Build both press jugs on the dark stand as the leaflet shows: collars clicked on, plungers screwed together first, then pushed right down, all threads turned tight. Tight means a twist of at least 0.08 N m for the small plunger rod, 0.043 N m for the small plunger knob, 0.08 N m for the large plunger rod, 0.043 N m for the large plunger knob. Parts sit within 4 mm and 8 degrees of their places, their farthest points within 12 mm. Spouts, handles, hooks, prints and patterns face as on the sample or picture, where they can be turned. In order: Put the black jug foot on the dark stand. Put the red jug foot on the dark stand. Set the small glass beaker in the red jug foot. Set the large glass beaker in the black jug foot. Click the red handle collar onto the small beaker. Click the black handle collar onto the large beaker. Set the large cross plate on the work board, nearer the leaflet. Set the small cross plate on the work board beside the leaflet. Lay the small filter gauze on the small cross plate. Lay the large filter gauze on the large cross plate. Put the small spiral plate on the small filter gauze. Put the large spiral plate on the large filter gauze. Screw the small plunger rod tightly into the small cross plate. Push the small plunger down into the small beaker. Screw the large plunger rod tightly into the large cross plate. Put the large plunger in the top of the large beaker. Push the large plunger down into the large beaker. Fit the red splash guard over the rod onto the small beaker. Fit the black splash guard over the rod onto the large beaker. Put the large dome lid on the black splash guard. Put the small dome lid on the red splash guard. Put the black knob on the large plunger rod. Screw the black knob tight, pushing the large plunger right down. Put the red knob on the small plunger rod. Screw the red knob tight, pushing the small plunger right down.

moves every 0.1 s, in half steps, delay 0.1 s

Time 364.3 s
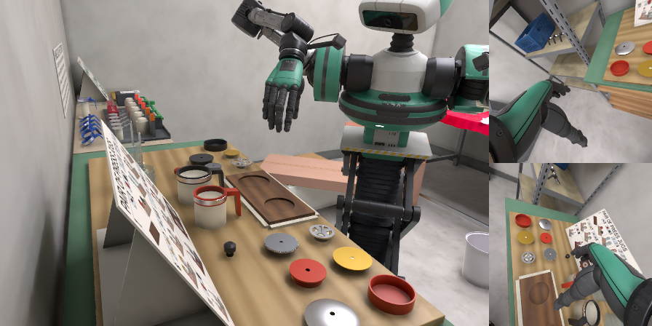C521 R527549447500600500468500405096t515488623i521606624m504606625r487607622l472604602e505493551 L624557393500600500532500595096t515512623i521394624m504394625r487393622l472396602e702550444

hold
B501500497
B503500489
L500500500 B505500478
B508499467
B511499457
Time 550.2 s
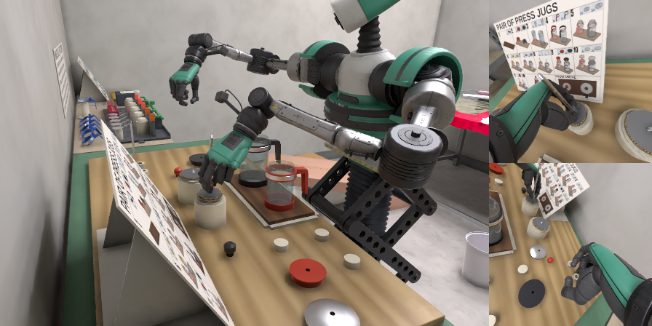C521 R456559532500600499454500411011t517528606i517566608m507543574r490540566l478539560e517533617 L482587439472595515546500589008t515464624i523442625m507441625r490457556l478458551e574555403

L500508500499496498500
L500508497500546497500
L501506492500584497500
L498506491500604497500e581480448
L496506493500612497500e572476458
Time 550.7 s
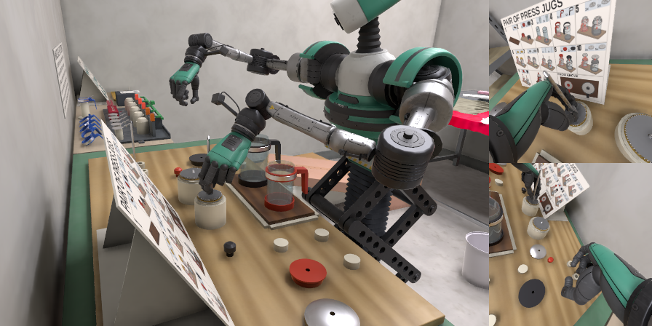C521 R456559533500600499454499411011t517528606i517566608m507543574r490540566l478539560e517533617 L481588440474595517554500584007t516464624i524442625m506441624r490457556l478458551e576556402

L493506495500610497500t501481493e545474473
L495506497500602500500e521480485
L494506499501594502500
L494506499501592502500
L496506501500594500500
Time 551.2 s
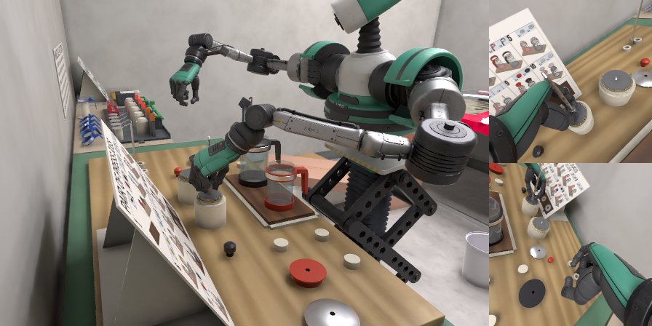C521 R456559532500600499454499411011t517528606i517566608m507543574r490540566l478539560e517533617 L481588439499595531600499506007t516464624i524442625m506441624r490457556l478458551e586550396

L495506504502598499500
L495506504502606499500
L495506504502608499500
L497504505501594502500
L498502504501566502500
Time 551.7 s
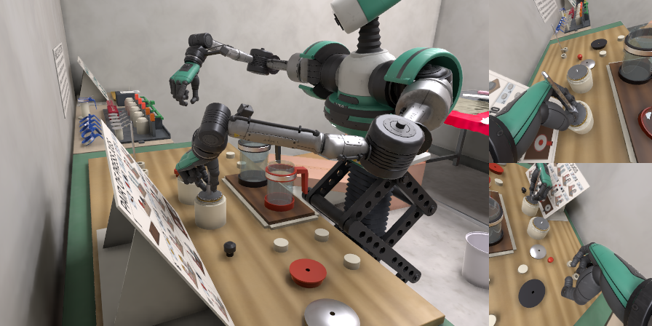C521 R456559532500600499454500411011t517528606i517566608m507543574r490540566l478539560e517533617 L480588439526595518559499420007t516464624i524442625m506441624r490457556l478458551e561550412

L501496502500512500500
L504490499500456500500e548508452
L506490495500416500500e595516420
L509492498503398500500e608512423
L508496501503396500500t501483494e599502438
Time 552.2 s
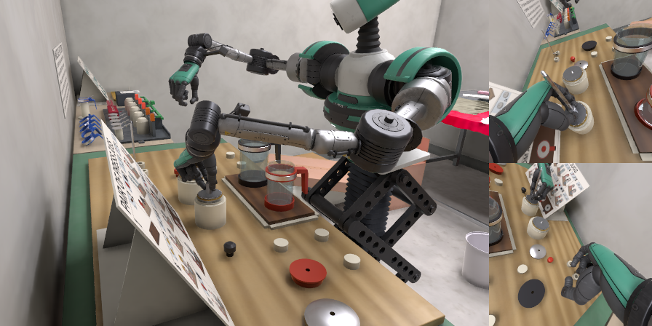C521 R456559532500600499454499411011t517528606i517566608m507543574r490540566l478539560e517533617 L480587439523595520570498429007t516464624i524442625m506441624r490457556l478458551e567550406

L506494501501402502500
L503496500501406502500
L504498502501410502500m499509496e534508487
L505500503502408499500e512540505
L506500501502398499500
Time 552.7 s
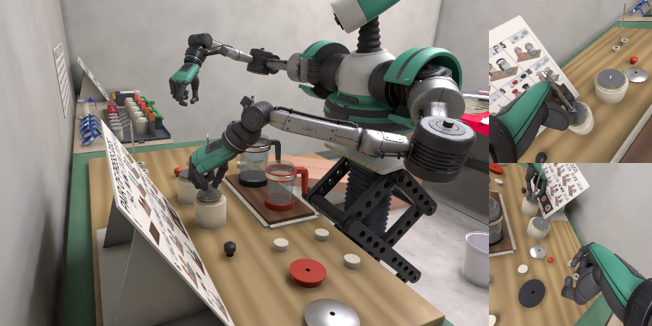C521 R456559532500600499454500411011t517528606i517566608m507543574r490540566l478539560e517533617 L481587439495595530598499517007t515464624i524442625m506441624r490457556l478458551e586553396

L504498502500388500500t501484494m500509496
L505498506500384500500
L504502507500390500500e416514552
L501506507499408498500e420508554
L501508504497440497500
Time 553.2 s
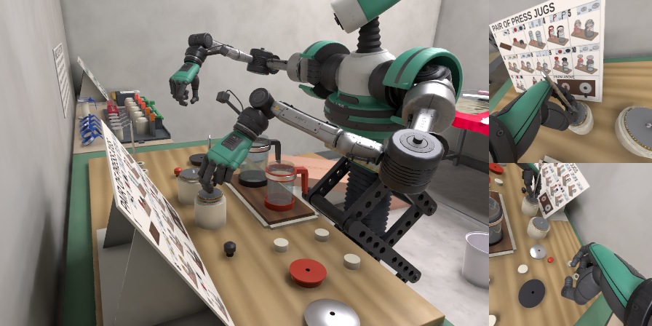C521 R456559532500600499454500411011t517528606i517566608m507543574r490540566l478539560e517533617 L482587439472595516548499588007t515464624i524442625m506441625r490457556l478458551e575557403

L501510502497496497500
L502508496499548498500
L501508492500586497500
L498506491500606497500
L496506493500612497500
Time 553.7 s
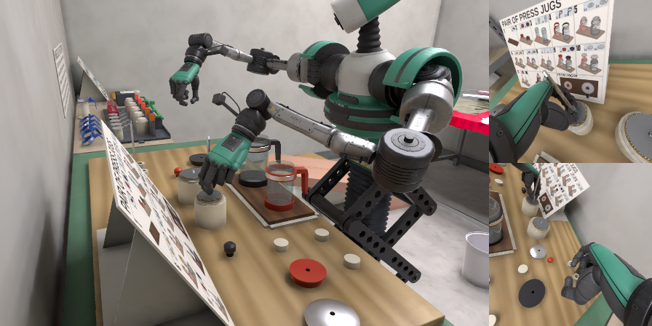C521 R456559533500600499454499411011t517528606i517566608m507543574r490540566l478539560e517533617 L481588439474595517556500583007t516464624i524442625m506441624r490457556l478458551e577557402

L495506494502610499500
L495506497502602499500
L494506499501596502500
L494506502501596502500t501482493
L495506504500598500500
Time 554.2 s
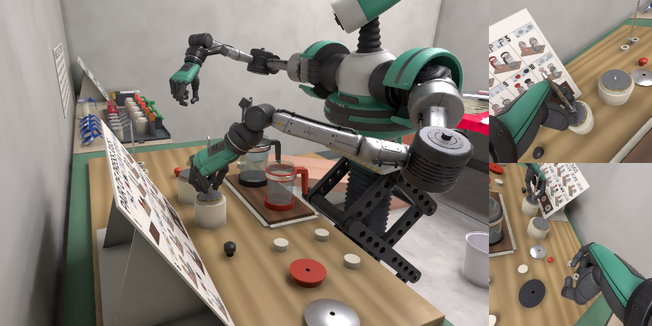C521 R456559532500600499454499411011t517528606i517566608m507543574r490540566l478539560e517533617 L481588439500595531600499503007t516464624i524442625m506441624r490457556l478458551e585554397

L495506504500604500500
L495508504502610499500
L495508504502606499500
L497510505502590499500i497510496e402460579
L498508504502564499500e427460566
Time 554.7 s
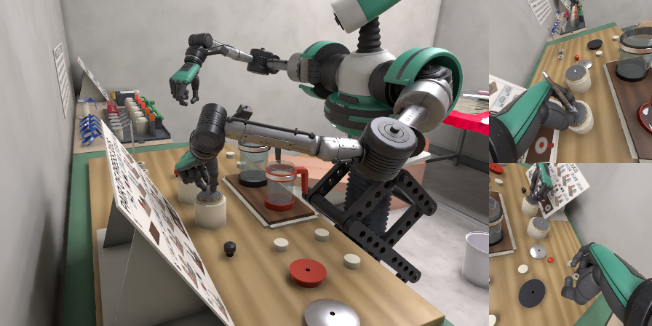C521 R456559532500600499454500411011t517528606i517566608m507543574r490540566l478539560e517533617 L481588438525595519562499422007t516464624i524442625m506441624r490457556l478458551e564553410

L500508503500532500500t501480492m500509496e464480538
Lt501479492m500510496
Lt501478491i498511496
hold
L501504502502490499500t500479492
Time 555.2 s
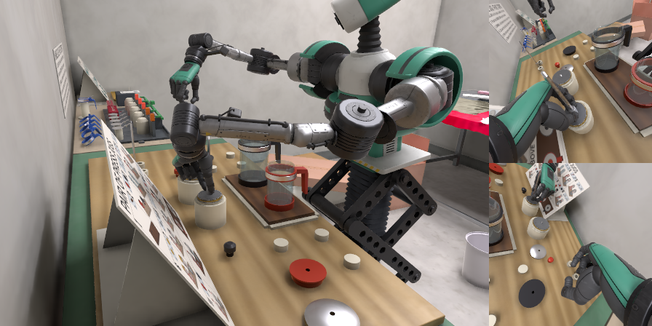C521 R456559532500600499454499411011t517528606i517566608m507543574r490540566l478539560e517533617 L480588439529595511538499407007t516464624i523442625m506442624r490457556l478458551e554547419

L503496500502468499500
L504490499500442500500
L506492498500420500500t501482493i498510496m499510495
L509494498503406500500t502483494i498509496m499509495e600516427
L507496499503402500500t502485495i498508497m499509496
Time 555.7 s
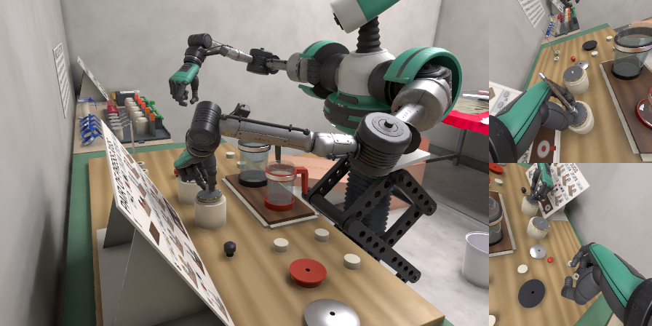C521 R456559532500600499454500411011t517528606i517566608m507543574r490540566l478539560e517533617 L480588439523595520570499429007t514464624i523442625m507441625r490457556l478458551e567552407

L506496501501402502500
L504496502501404502500t502483494
L507498502503406500500
L507498502502408499500
L504498502500406500500
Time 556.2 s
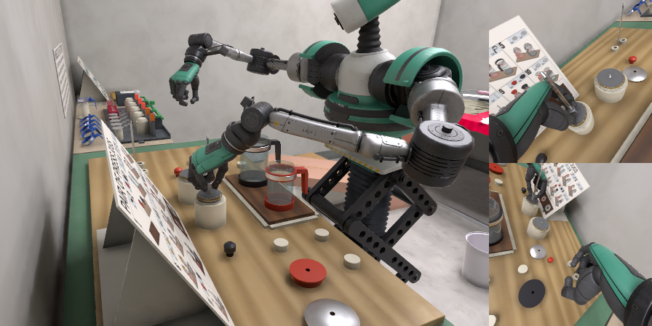C521 R456559532500600499454499411011t517528606i517566608m507543574r490540566l478539560e517533617 L481587439498595531600500509008t515464624i523441625m506441625r490457556l478458551e586551396

L503498503500404500500
L504500505500402500500t502485495i499509497e447510526
L504500507500400500500
L502500506500404500500
L502506506500420497500i499508497m500508496e429510552
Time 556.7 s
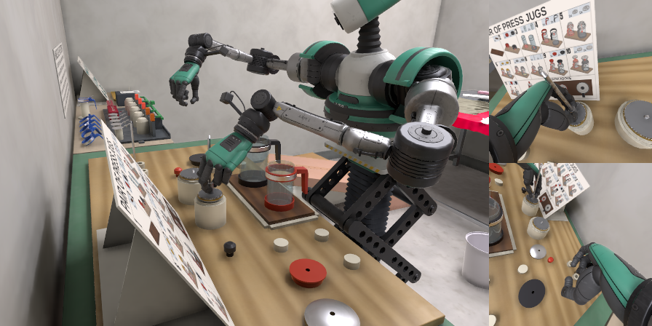C521 R456559532500600499454500411011t517528606i517566608m507543574r490540566l478539560e517533617 L482587439474595518557500582008t515464624i523442625m506441625r490457556l478458551e577553401

L501510504499448496500t502486495
L500508500499500498500
L501508494499552498500
L501508492500588497500
L498506491500606497500t501482494i498509497e583480446
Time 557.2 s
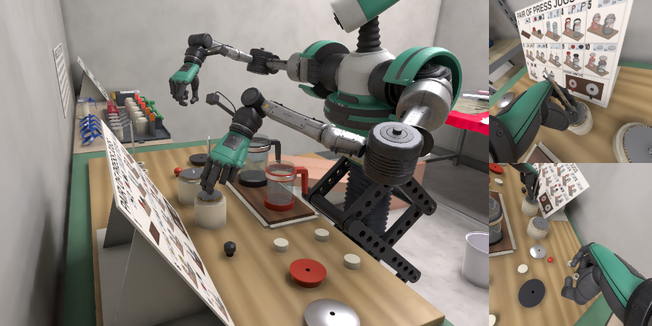C521 R456559533500600499454499411011t517528606i517566608m507543574r490540566l478539560e517533617 L481588440472595514546500589008t516465624i524442625m506442624r490457556l478458551e576554402

L496506493500612497500t501481493m500509497e571478457
L495506494499610498500i498509496e549478472
L495506497500602500500t500481493e523482486
L494506499501594502500t500483493m499508496
L496506501503592500500
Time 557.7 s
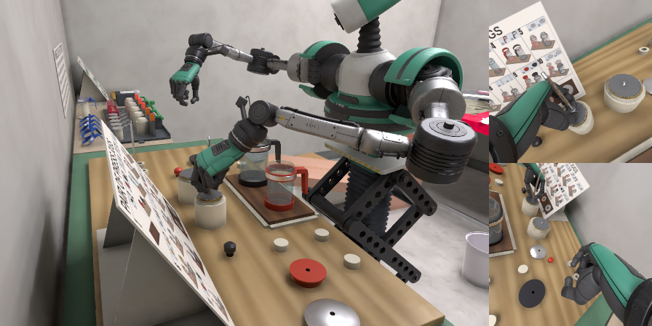C521 R456559532500600499454499411011t517528606i517566608m507543574r490540566l478539560e517533617 L481588439494595530598499521008t516464624i523442625m507441624r490457556l478458551e586549395

L494506502503594500500
L494506502500598500500t501479492i498511496m500510496
L494506502500606500500t502474489i498513495m500512495
L495506504501606502500t502473488m499513494
L495504504503592500500t502474489
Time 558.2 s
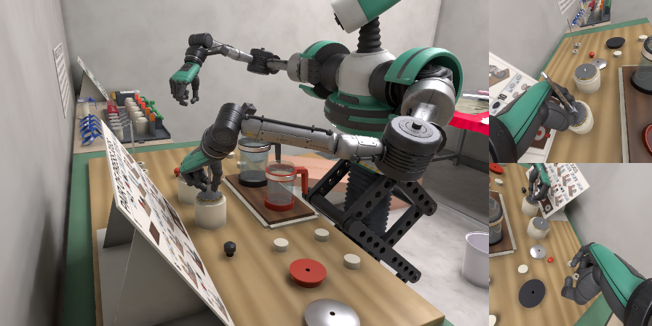C521 R457559532500600499454499411011t517528606i517566608m507543574r490540566l478539560e517533617 L481589439520595524579499439007t516464623i524442624m507441624r490457556l478458551e571551403

L498500504502562499500t501476490i497512495m499512495
L501494502500506500500
L504490499500452500500t501478491i498511496m501511495e557508447
L506490495500414500500t501480492i498510496m500511495e597512419
L509492498501398502500t502482493m500510495e608508423
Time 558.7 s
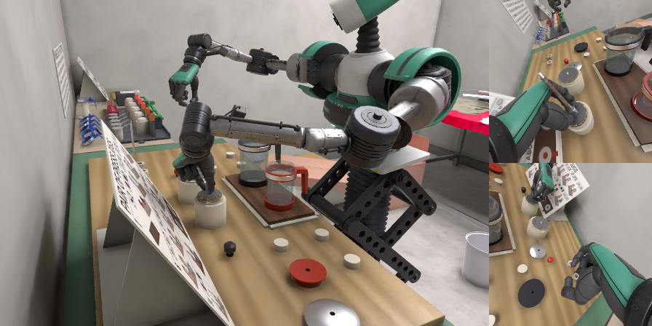C521 R456560533500600499454500411011t517528606i517566608m507543574r490540566l478539560e517533617 L480588439526595517559499419007t515464623i524442625m506441625r490457556l478458551e563549410

L507496499501398502500t501483494i498509497m499509496e596500440
L504494502501404502500t501484495m500509496
L504498502501408502500i498509497
L506498501501410502500t501486495i498508497m500508496e532506489
L506498501502408499500t501487495i498507497m500507496e509536505
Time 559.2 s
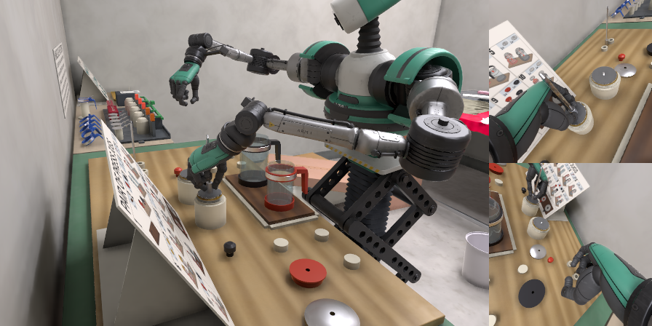C521 R456559532500600499454499411011t517528606i517566608m507543574r490540566l478539560e517533617 L481587439500595530600499503007t515464624i524442625m506441625r490457556l478458551e586549395

L506498501502398499500t501489496i498506497m500506497
L505500503500388500500t501488496
L502498506498386501500t502484495i499508497m499508497
L504502507500390500500t503480492i499510496m499510495e414514553
L502506506499406498500t503479492i498511496m499511495e421510555
